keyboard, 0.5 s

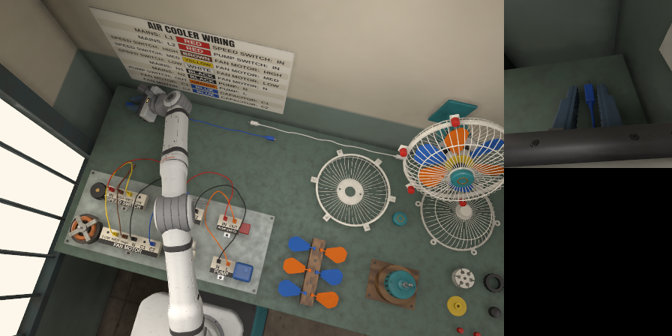R -409 1225 571, -81 53 27, 31 0 95, 22. Base. Camera 1255, 0 96 27, 100 0 0

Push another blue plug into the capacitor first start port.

> a7 f14 w2
